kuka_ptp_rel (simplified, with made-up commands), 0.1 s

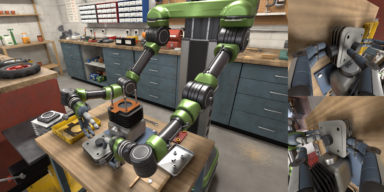R joints 15 38 64 85 -98 101, 696 -179 77, 10 68 -72, -11 -72 -69, 105, tips 0 -86 141, 12 36 147, -12 36 147. L joints -5 56 24 83 -91 80, 718 -44 38, -8 -68 -73, -10 -72 68, 54, tips 0 37 146, 12 -34 147, -12 -34 147. Torso joints 444. Base. Camera 1027 394 549, -71 -56 -44, -61 79 -4

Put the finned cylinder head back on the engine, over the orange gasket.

R: PTP_REL {A1 -0.06, A2 0.01, A3 -0.01, A4 -0.01, A5 0.06, A6 -0.01}
R: GRIP(105.2)
L: PTP_REL {A1 -0.11, A2 -0.13, A3 0.35, A4 -0.04, A5 0.09, A6 0.31}
L: GRIP(51.7)
